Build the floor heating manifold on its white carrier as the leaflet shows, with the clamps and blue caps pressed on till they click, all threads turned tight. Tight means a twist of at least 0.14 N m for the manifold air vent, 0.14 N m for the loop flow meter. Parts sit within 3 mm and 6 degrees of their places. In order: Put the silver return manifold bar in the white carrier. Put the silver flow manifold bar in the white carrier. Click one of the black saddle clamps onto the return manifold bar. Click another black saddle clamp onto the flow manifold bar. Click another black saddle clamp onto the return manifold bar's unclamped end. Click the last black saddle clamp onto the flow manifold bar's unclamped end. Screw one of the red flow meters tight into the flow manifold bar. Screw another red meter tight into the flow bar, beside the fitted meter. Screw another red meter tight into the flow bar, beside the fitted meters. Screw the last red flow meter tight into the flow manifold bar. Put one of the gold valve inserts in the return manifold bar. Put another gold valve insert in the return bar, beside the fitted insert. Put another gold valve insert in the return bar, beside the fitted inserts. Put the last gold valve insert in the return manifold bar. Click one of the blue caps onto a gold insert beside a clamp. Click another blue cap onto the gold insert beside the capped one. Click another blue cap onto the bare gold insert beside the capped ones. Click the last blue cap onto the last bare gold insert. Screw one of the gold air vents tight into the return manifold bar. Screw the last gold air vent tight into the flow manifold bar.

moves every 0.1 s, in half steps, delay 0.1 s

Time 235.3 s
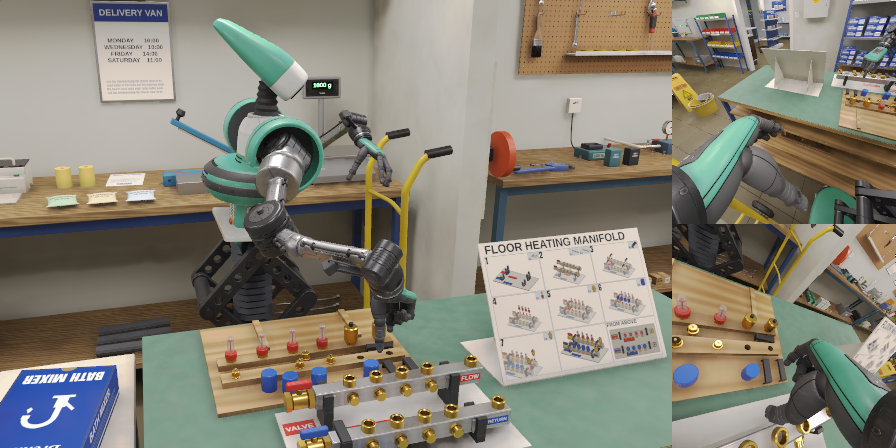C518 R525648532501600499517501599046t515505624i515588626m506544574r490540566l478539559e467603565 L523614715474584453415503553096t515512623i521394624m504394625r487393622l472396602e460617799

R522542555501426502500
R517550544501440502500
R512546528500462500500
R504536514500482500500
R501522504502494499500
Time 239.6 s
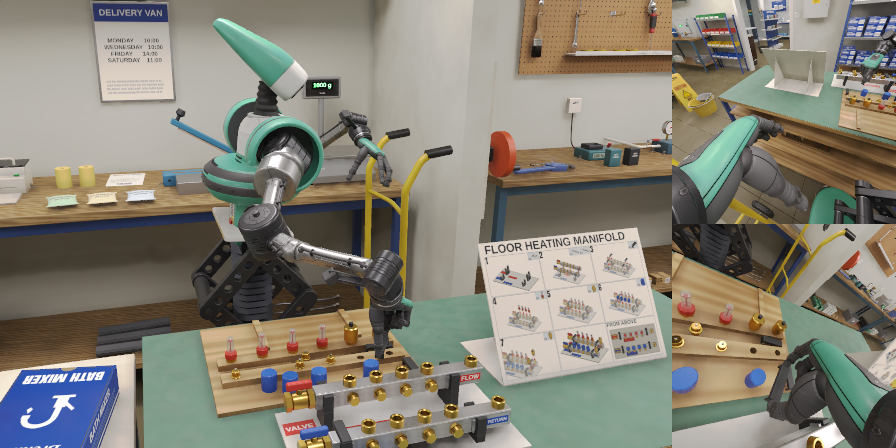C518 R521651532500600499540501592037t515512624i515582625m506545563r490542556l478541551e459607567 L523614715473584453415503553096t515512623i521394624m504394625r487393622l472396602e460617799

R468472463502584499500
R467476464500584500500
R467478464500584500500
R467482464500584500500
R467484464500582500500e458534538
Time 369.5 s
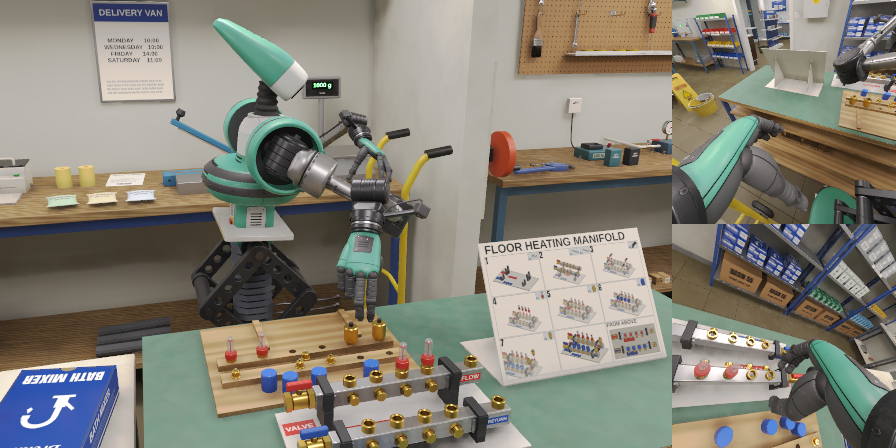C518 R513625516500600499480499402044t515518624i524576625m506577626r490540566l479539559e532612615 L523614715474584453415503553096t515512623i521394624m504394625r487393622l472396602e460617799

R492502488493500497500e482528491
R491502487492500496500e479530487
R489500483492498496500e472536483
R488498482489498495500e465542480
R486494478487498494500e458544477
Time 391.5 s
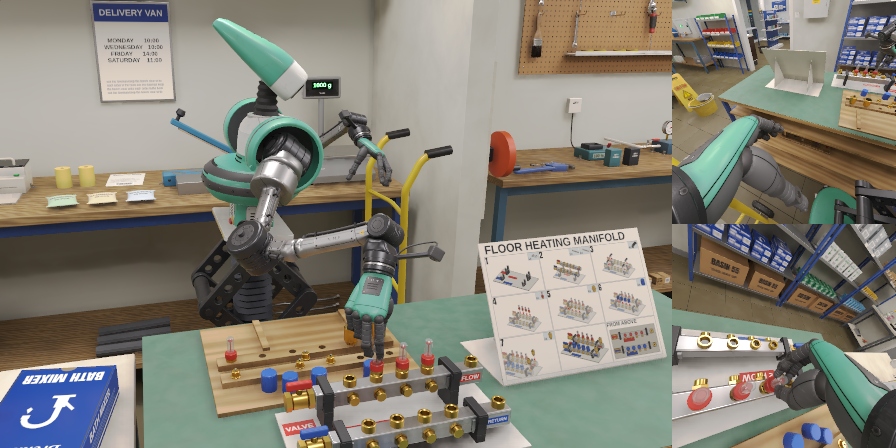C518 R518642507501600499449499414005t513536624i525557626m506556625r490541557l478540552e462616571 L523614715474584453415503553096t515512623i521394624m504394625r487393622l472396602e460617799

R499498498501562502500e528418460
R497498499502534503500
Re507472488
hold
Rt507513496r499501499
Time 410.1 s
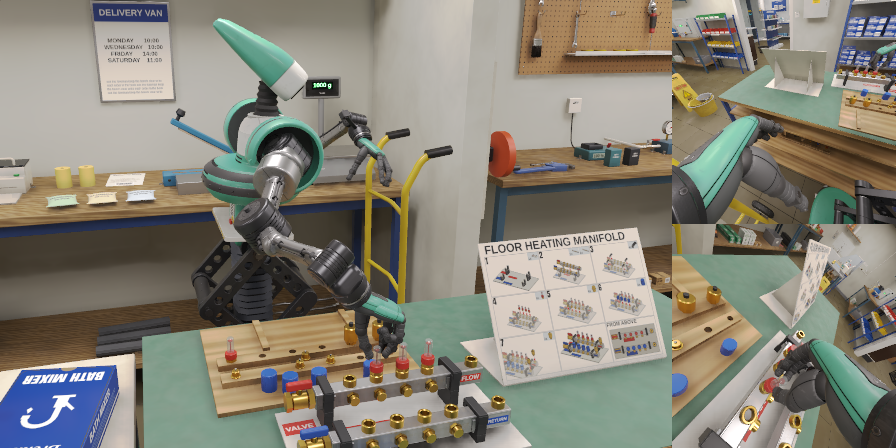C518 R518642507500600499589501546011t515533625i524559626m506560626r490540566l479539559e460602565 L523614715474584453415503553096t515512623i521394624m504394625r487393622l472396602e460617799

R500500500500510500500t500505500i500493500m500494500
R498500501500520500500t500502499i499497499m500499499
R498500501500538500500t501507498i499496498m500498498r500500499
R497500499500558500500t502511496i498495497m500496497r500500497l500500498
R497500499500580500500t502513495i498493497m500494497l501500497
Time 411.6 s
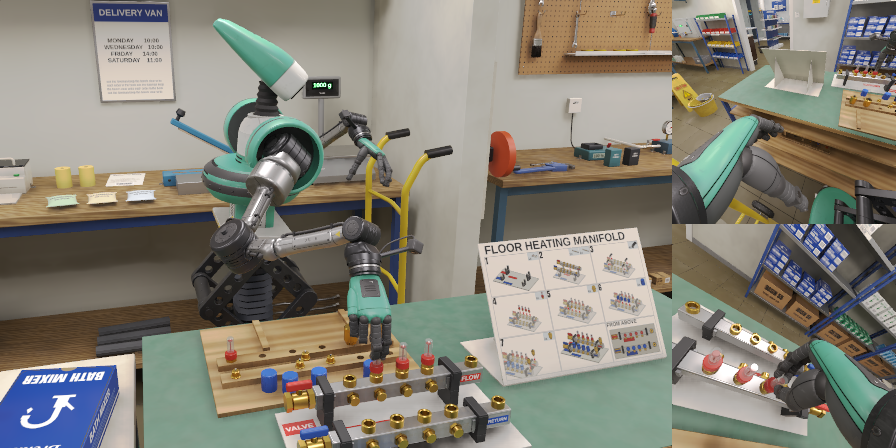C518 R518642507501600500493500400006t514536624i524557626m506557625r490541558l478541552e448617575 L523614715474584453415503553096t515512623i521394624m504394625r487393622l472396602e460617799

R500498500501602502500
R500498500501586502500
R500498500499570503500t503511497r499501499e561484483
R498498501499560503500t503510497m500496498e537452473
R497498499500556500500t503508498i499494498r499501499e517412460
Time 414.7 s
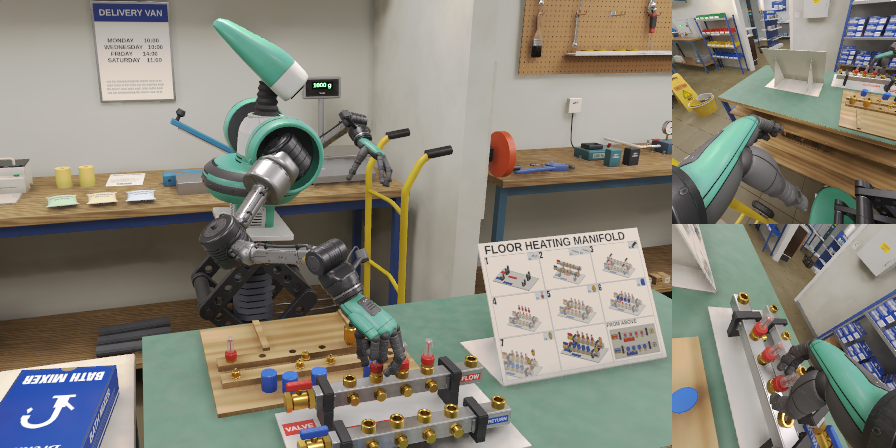C518 R519650507499600499585500448035t515522624i524572625m506572625r490541566l479539560e440616577 L523614715474584453415503553096t515512623i521394624m504394625r487393622l472396602e460617799

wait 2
R501498502t500505500i500496500m500496500
R501498502499502498500
R501498502499504498500t500505500i500496500m500495500
Rt500504500i500496500m500495500
R500500500500504500500t500504500i500496500m500495500
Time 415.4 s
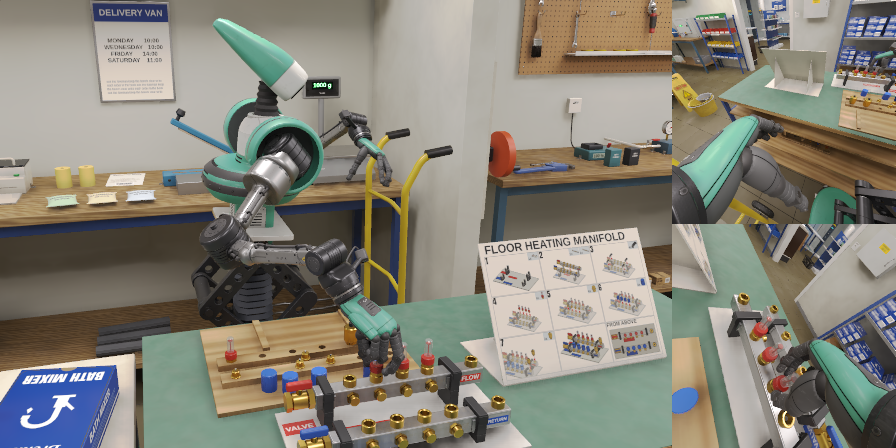C518 R519649508500600499585499447025t515527624i524567625m506567625r490541566l479539560e439616578 L523614715474584453415503553096t515512623i521394624m504394625r487393622l472396602e460617799

R500500500500506500500t500499500i500496500m500495500
R500500500500512500500t500499500i500496500m500499500
R500500500500520500500i500496500
R500500500500536500500i500496500m500501500
R498500501500552500500i500495500
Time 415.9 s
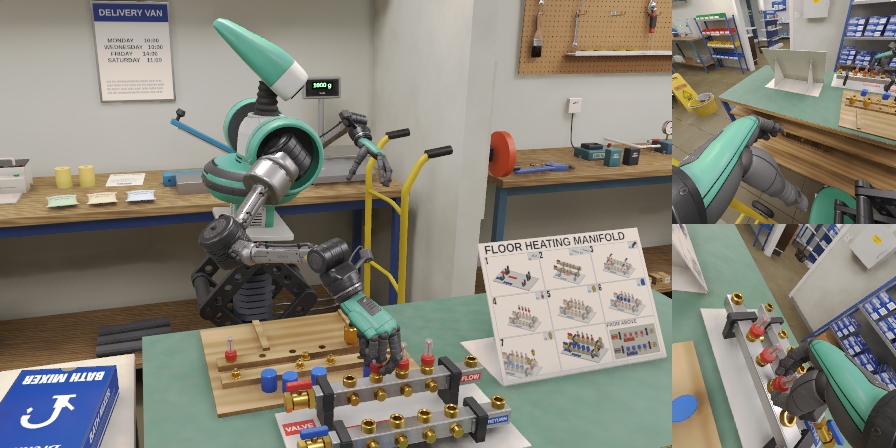C518 R519649507500600499578499437021t515526625i524561625m506564626r490541566l479539560e439617579 L523614715474584453415503553096t515512623i521394624m504394625r487393622l472396602e460617799

R500500500500562500500t500506499i499498500m500497499
R499500498500568500500t501517495i498494497m499491496r500500498l500500498
R499500498500570500500t502527490i497489495m499486494r500500497l500500497
R498500497500572500500t503525491i498489495m499486494e531504489
R498498497500572500500i498489496r500500497l501500497
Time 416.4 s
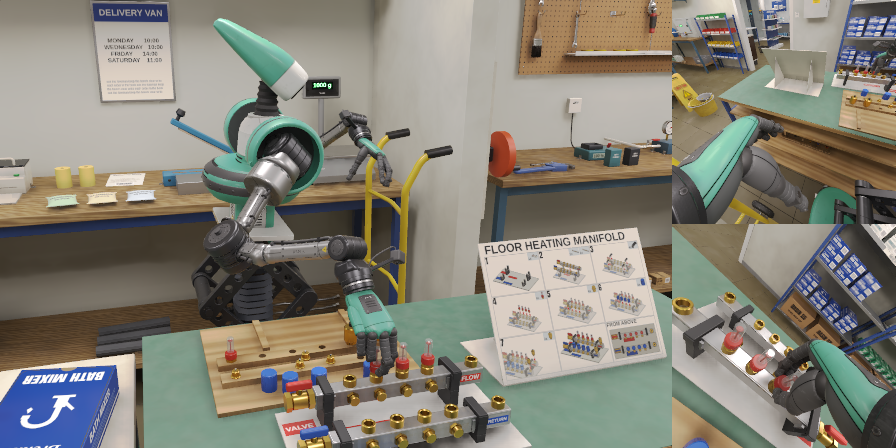C518 R519650508500600499531499405015t513531624i523559625m506564625r490540564l479539558e443620578 L523614715474584453415503553096t515512623i521394624m504394625r487393622l472396602e460617799

R495498496500570500500t506526490i498489496m499484494r500500497
R493498497500560500500m499484493l501501498
R494498499501546502500t509527489r500500497l500500498
R494498499501528502500l500500498
hold
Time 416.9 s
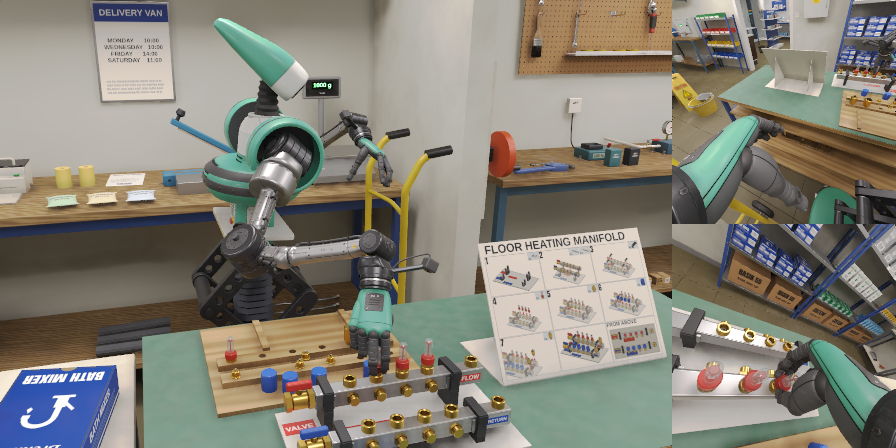C518 R520650507500600499481499402014t510531623i524557624m505565625r490540560l479539554e453620576 L524614715473584453415502553096t515512623i521394624m504394625r487393622l472396602e460617799

Rt511526489r500501498l500501498
hold
Rt512527489m500483492r500501498
hold
Rt510521493i498493497m500487494r500501499l500501499
Rt503507498i499498499m499495498r500500501l500501500
R493498500503496501500t499500500i500501500m499500500l500500501
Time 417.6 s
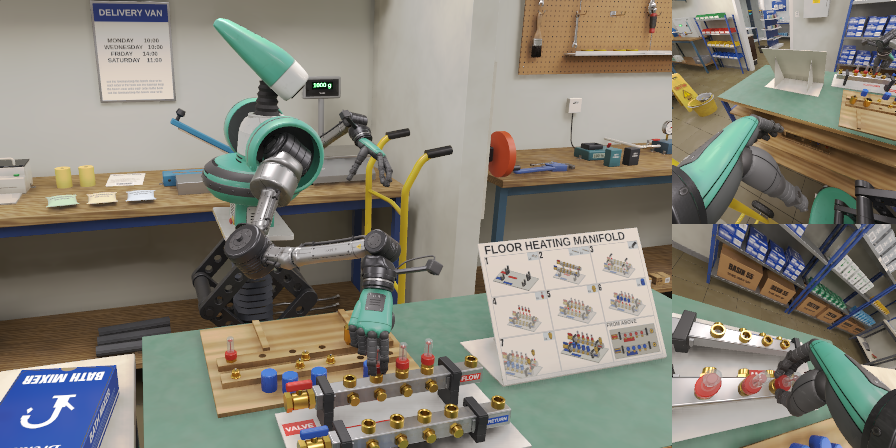C518 R520650507500600499478499402015t510531623i524557624m506565625r490542557l478541551e453620576 L524614715473584453415502553096t515512623i521394624m504394625r487393622l472396602e460617799

R493498500501476502500t500499500i500501500m499501500l500499501e475494502
R493498500500454500500t500499500i500501500m500502500
R496498501500444500500t500499499i500502500m500503500
R498500501502444499500t500496500i500507500m500506500r500500501l501500501
R501500502500442500500t502493500i500511500r500499504l501499504
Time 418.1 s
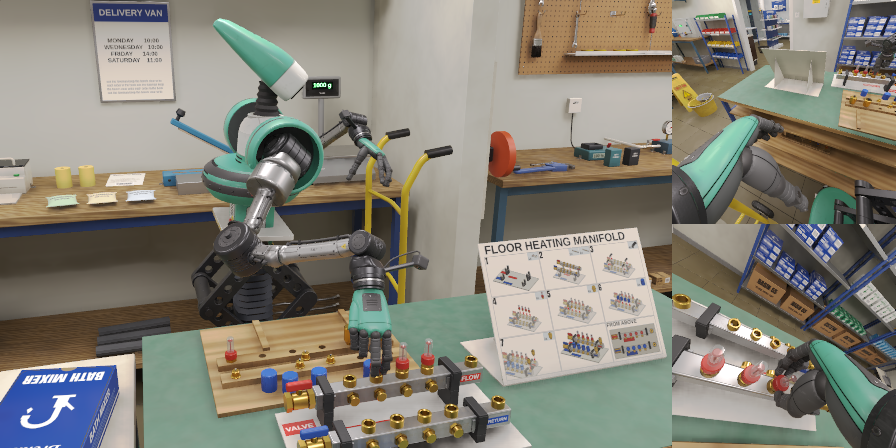C518 R519650507500600499514499401024t510527623i525562625m505569626r490541558l478540553e445620578 L523614715474584453415503553096t515512623i521394624m504394625r487393622l472396602e461617799

R501500502500442500500t504494501i499512500m501503500e467488508
R501498502500454500500t503497501i499506501m501500500l500500502
R500498500501468497500t502500501r500500502l500500502
R500500500501482497500t501501500i500499500r500500502
R500500500500492500500i500499500l500499503
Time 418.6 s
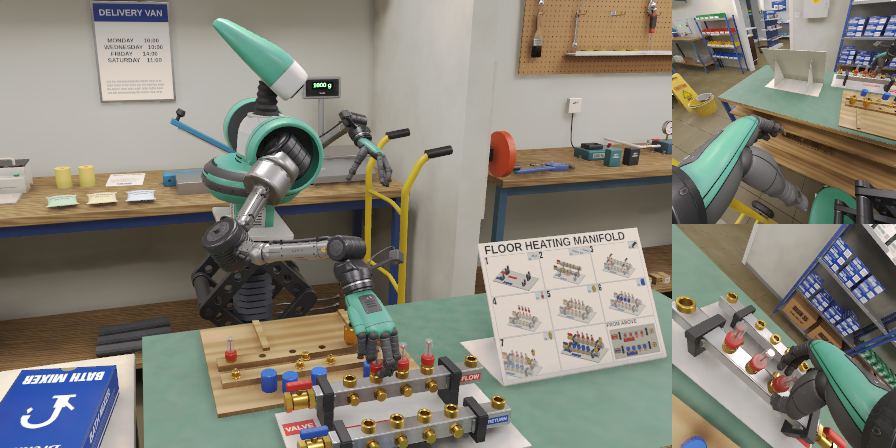C518 R519650507500600499547499412035t514522624i524572626m506571626r491540563l479539557e440618579 L523614715474584453415503553096t515512623i521394624m504394625r487393622l472396602e460617799

Rr500500502l500500502
Rr500500502l500500502
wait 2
R498500501t501504500i500494500m500495500r499500501
R498500501500502500500
R498498501500504500500i500494500m500494500
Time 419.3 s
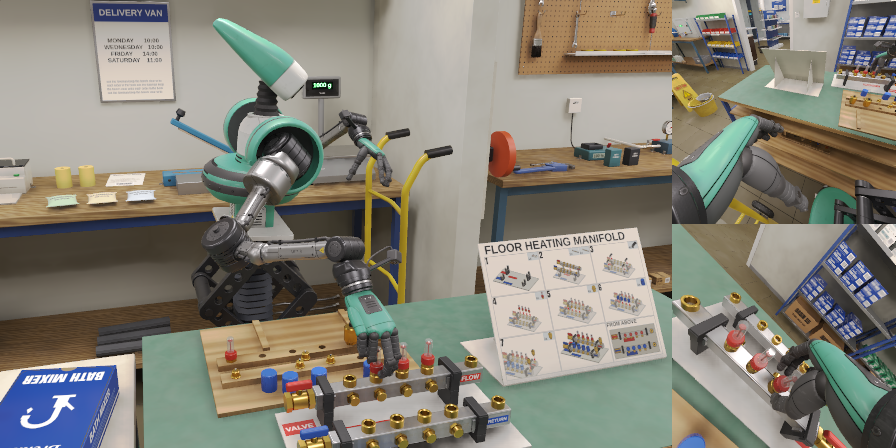C518 R519650508500600499548499412030t515524624i524569626m506569626r490540566l478539560e440618579 L523614715474584453415503553096t515512623i521394624m504394625r487393622l472396602e460617799

Rt500503501i500494500m500494500
R500500500500504500500t500503501i500494500m500494500
R500500500500504500500t500504500i500494500m500500499
R500500500500512500500t500506500i500494500
R498500501500522500500t500507498i499496499m500495498
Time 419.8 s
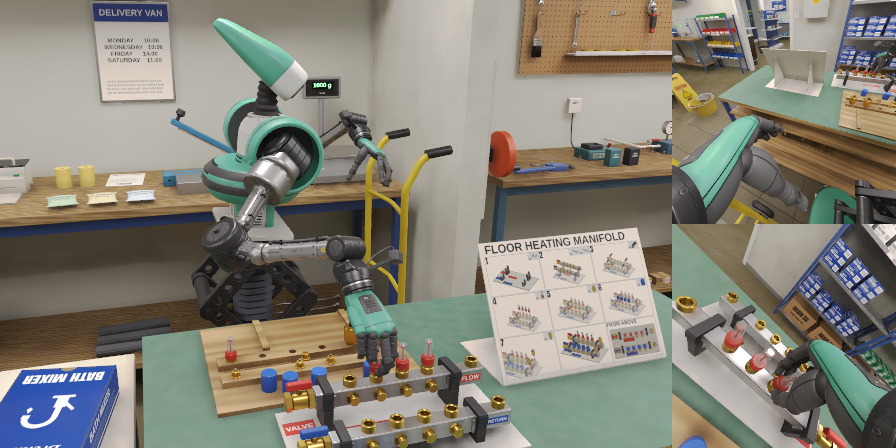C518 R519649507500600499544499410020t515528625i524561626m506565626r490540566l478539560e441618579 L523614715474584453415503553096t515512623i521394624m504394625r487393622l472396602e460617799

R500500500500538500500t501517495i498492497m499488497r500500498l501500498
R499500498500550500500t503522492i497489495m499486496r500500497
R499500498500562500500m499487495l501500497
R496498498500570500500t506522492i498490496m500486494r500500497e544500483
R496498498500574500500t509525491i498489496m499484493r500500497l501500497
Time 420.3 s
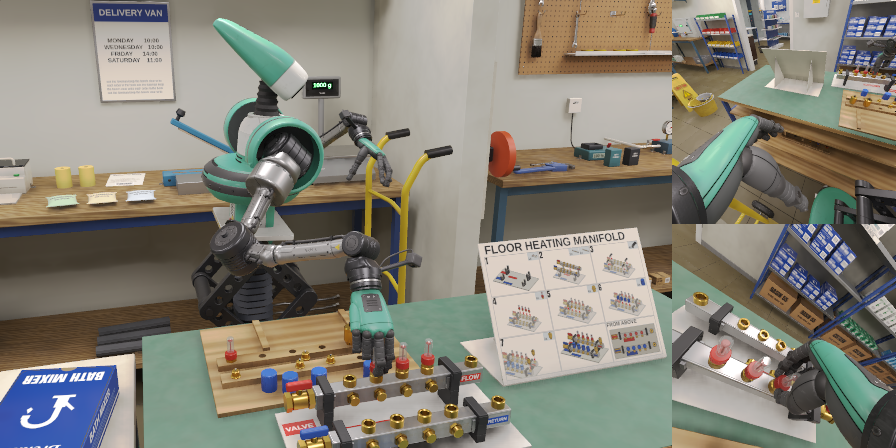C518 R520650507500600499504499400015t510531624i524558625m506565626r490540563l479539557e448620577 L523614715474584453415503553096t515512623i521394624m504394625r487393622l472396602e460617799

R493498497500572500500t511528489m499482492
R492498498501562502500t511529488i497490495m498481491r500500497l500500498
R492498498501546502500t512529488i497491496m499480491l500500498
R491498501501528502500t513528488r500501497l500501498
hold
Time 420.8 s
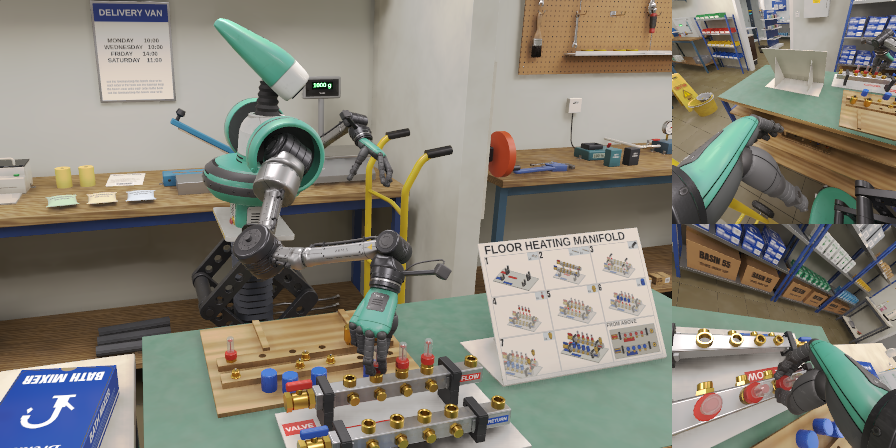C518 R520650507500600499455499411013t511532624i523554624m508565626r490540559l479539554e459620574 L524614715473584453415502553096t515512623i521394624m504394625r487393622l472396602e460617799

R491498501501506502500i498494497m497479490r500501498l500501498
Rt498520492i498493497m497478489r500501499
Rt495517493i498491496m497484493r500501499l500501499
Rm497486494r500501499l500501499
Rt496515493i499490496m497486494
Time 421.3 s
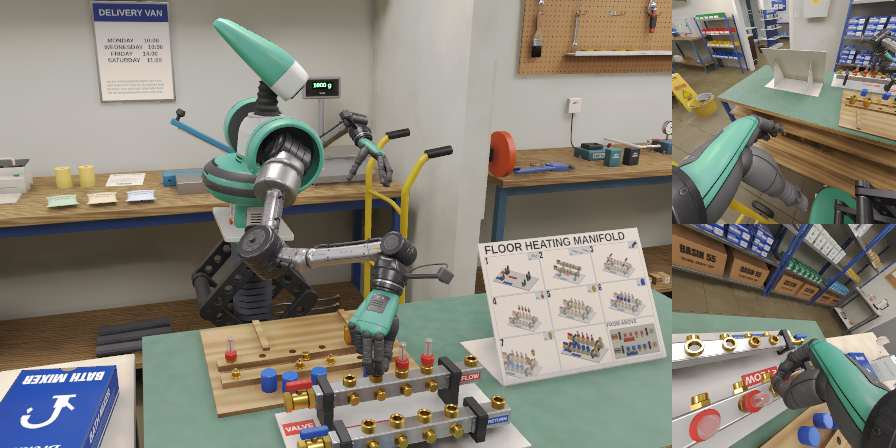C518 R520650506500600498451499413000t525545620i522554624m507561625r490541557l478541551e460619573 L524614715473584453415502553096t515512623i521394624m504394625r487393622l472396602e460617799

R494494506t494506497i500496498m499491495r500500501l500500501
R499492506502498499500t492490503i501508501m500502499r500499504l500499503
R502488503502496499500t490479504i501515502m499509500r500499508l501498507
R503484505502494499500t490476504i501515501m500511500
R501486504500486500500t489477503e488492496
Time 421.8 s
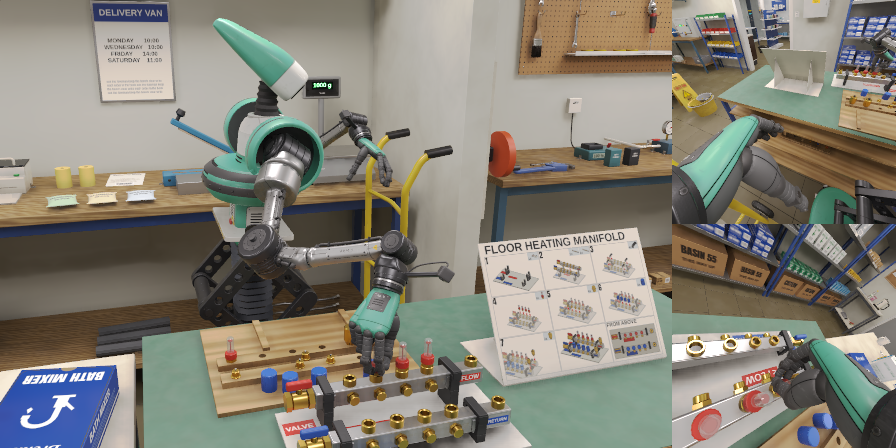C518 R520648506500600499452499412017t521534623i524565625m506566625r490540562l478540556e461619573 L523614715473584453415502553096t515512623i521394624m504394625r487393622l472396602e460617799

R499492503500478500500t495489500i500504500m500503500r500500502l500500502
R501496502500466500500t499499500r500500502
R502498503500456500500t502503500l500500501
R501500504500446500500
R499500506500440500500t501502500
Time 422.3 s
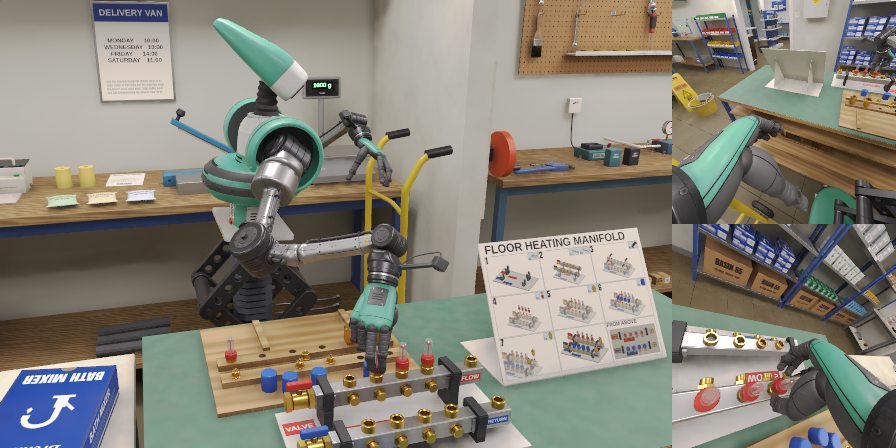C518 R520647507500600499478499402036t514521624i524571625m506572625r490540566l478539559e453619575 L523614715473584453415503553096t515512623i521394624m504394625r487393622l472396602e460617799

R496502505500436500500e449500517
R495504503500436500500
R491506501500436500500
R490508499502436499500
R493508497501442497500
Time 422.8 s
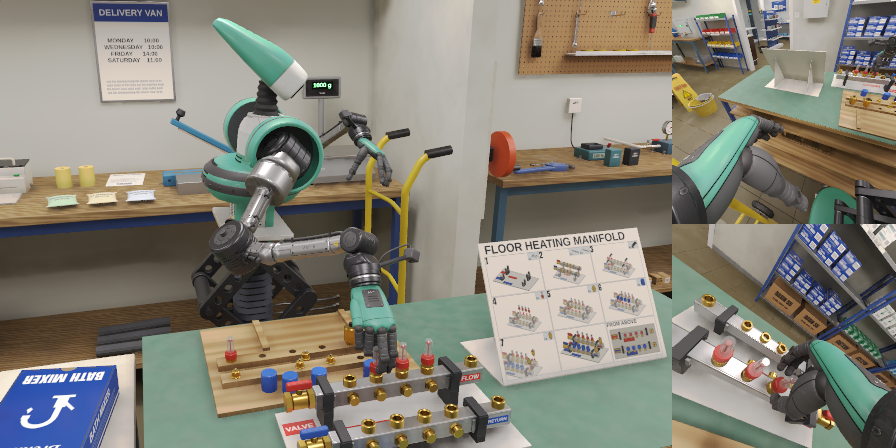C518 R519648508499600499529499404035t515522624i524571625m506572625r490540566l478539559e443619578 L523614715474584453415503553096t515512623i521394624m504394625r487393622l472396602e460617799

R496508498499450498500
R497506499500462500500
R500504500500472500500
R501502502502484499500e493492497
R500500500500492500500
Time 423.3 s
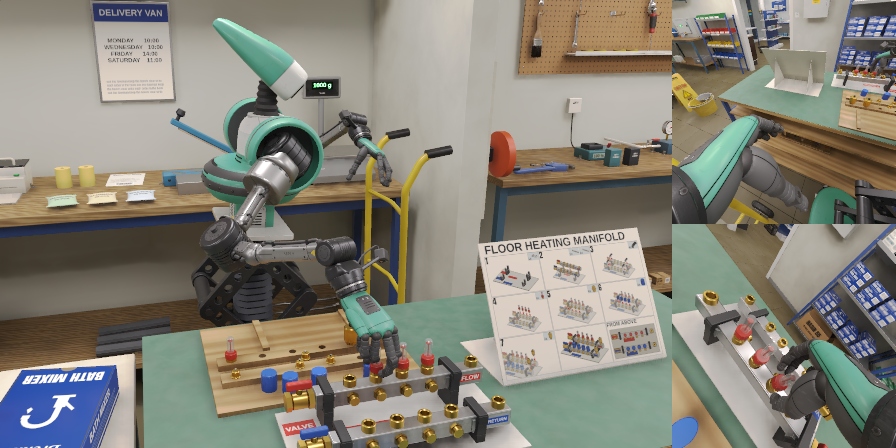C518 R519650507500600499566499425034t515522624i524571625m506572625r490540566l478539559e439617579 L523614715474584453415503553096t515512623i521394624m504394625r487393622l472396602e460617799

hold
hold
hold
R500492500502506499500
R500484500501514497500
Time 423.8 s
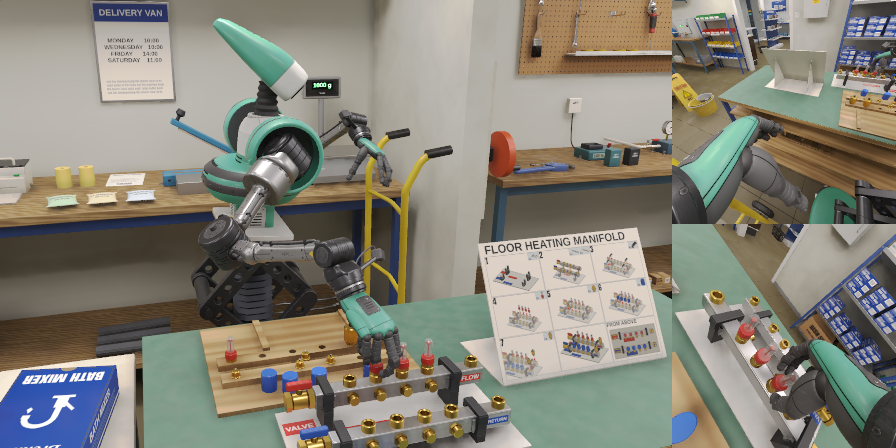C518 R518649507500600499566500425034t515522624i524571625m506572625r490540566l478539559e438617579 L523614715474584453415503553096t515512623i521394624m504394625r487393622l472396602e460617799

R500474500499522498500
R504468502500526500500
R519470507501522502500
R535478510500516500500
R549490513500506500500
